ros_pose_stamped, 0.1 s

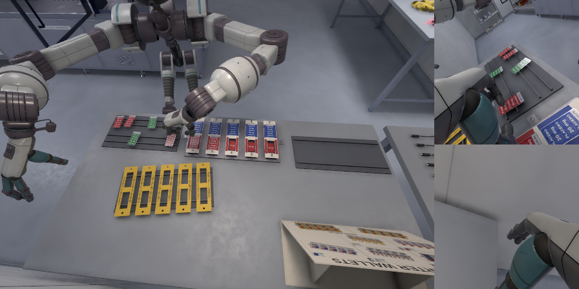R 949 -356 158, -1 0 -100, 86 -51 0, 119, tips 21 -14 152, 30 130 154, 6 130 155. L 737 77 69, 0 0 -100, 23 97 0, 22, tips 24 -28 133, 25 -88 135, 9 -54 92. Base. Camera 1284 214 761, -57 2 -82, 8 100 -3
right_pose: {position: {x: 0.9487, y: -0.3565, z: 0.1584}, orientation: {x: -0.868, y: -0.497, z: 0.003, w: 0.001}}
right_gripper: {position: 0.1190}
right_thumb: {thumb_x: 0.0213, thumb_y: -0.0137, thumb_z: 0.1519}
right_index: {index_x: 0.0299, index_y: 0.1296, index_z: 0.1536}
right_middle: {middle_x: 0.0057, middle_y: 0.1303, middle_z: 0.1545}
left_pose: {position: {x: 0.7367, y: 0.0774, z: 0.0694}, orientation: {x: -0.115, y: -0.993, z: -0.002, w: 0.001}}
left_gripper: {position: 0.0224}
left_thumb: {thumb_x: 0.0239, thumb_y: -0.0284, thumb_z: 0.1330}
left_index: {index_x: 0.0249, index_y: -0.0881, index_z: 0.1354}
left_middle: {middle_x: 0.0087, middle_y: -0.0545, middle_z: 0.0919}
base: {forward: 0.0000, left: 0.0000, turn_left: 0.000}

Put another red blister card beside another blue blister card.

right_pose: {position: {x: 0.9481, y: -0.3563, z: 0.1596}, orientation: {x: -0.868, y: -0.497, z: 0.002, w: 0.001}}
right_thumb: {thumb_x: 0.0212, thumb_y: -0.0135, thumb_z: 0.1519}
right_index: {index_x: 0.0300, index_y: 0.1295, index_z: 0.1536}
right_middle: {middle_x: 0.0057, middle_y: 0.1302, middle_z: 0.1545}
left_pose: {position: {x: 0.7245, y: 0.0300, z: 0.0628}, orientation: {x: -0.120, y: -0.993, z: 0.000, w: 0.000}}
left_gripper: {position: 0.0230}
left_thumb: {thumb_x: 0.0240, thumb_y: -0.0284, thumb_z: 0.1330}
left_index: {index_x: 0.0246, index_y: -0.0882, index_z: 0.1354}
left_middle: {middle_x: 0.0087, middle_y: -0.0545, middle_z: 0.0920}
base: {forward: -0.0001, left: 0.0002, turn_left: 0.000}
